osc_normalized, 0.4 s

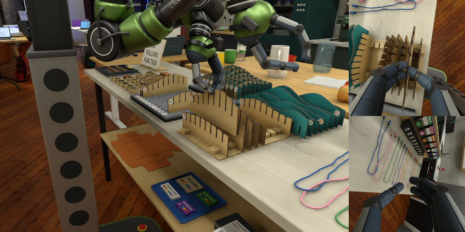R 336 -489 286, 57 -58 -59, 41 -42 81, 12, tips 0 -15 145, 12 14 147, -12 14 147. L 289 -247 168, 22 -31 -92, -97 -19 -16, 0, tips 0 9 144, 12 -6 146, -12 -6 146. Base. Camera -100 -905 381, 35 86 -36, 92 -38 -1

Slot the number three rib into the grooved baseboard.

[0.001, -0.003, -0.001, 0.000, 0.000, 0.000, 0.80, 0.000, 0.000, 0.000, 0.000, 0.000, 0.000, 0.000, 0.000, 0.000, 0.056, 0.247, 0.490, -0.007, -0.001, 0.297, 1.00, 0.000, 0.000, 0.000, 0.000, 0.000, 0.000, 0.000, 0.000, 0.000, 0.000, 0.000, 0.000]
